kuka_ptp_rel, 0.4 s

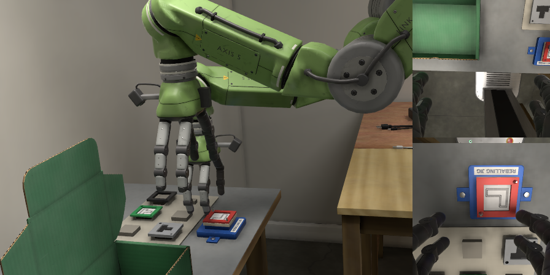R joints -21 -21 54 66 139 121 68, 421 -62 63, 0 1 -100, -2 100 1, 87, tips 18 -52 147, 18 51 146, -18 52 147, -18 -51 147. L joints -5 -56 88 83 114 155 -152, 352 175 217, 0 0 -100, 0 -100 0, 126, tips 18 74 147, 18 -74 147, -18 -74 147, -18 74 147. Torso joints 820. Base. Camera 18 953 495, 35 -90 -26, -94 -33 -9

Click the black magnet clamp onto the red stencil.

R: PTP_REL {A1 10.08, A2 15.42, A3 -6.69, A4 -11.66, A5 2.38, A6 -4.71, A7 -6.74}
R: GRIP(87.9)
L: PTP_REL {A1 -0.01, A2 -0.24, A3 -0.03, A4 0.32, A5 0.01, A6 -0.01, A7 0.02}
